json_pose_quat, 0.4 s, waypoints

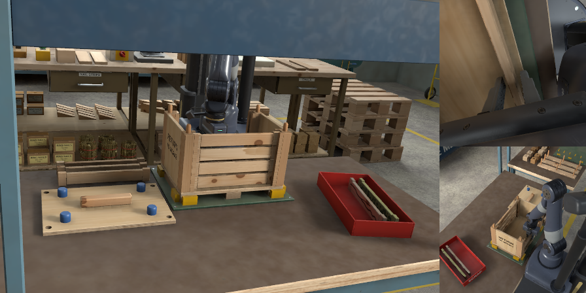R 256 -93 61, 0 0 -100, -100 -1 0, 28. Base. Camera 1649 -642 635, -87 36 -34, 35 93 10
{"arm": {"position": [0.256, -0.093, 0.061], "rotation": [0.002, 0.709, -0.705, 0.001], "gripper": 0.028}, "base": [0.000, 0.000, 0.000]}

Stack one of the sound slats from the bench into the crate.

{"arm": {"position": [0.255, -0.094, 0.213], "rotation": [-0.001, 0.709, -0.705, -0.004]}}
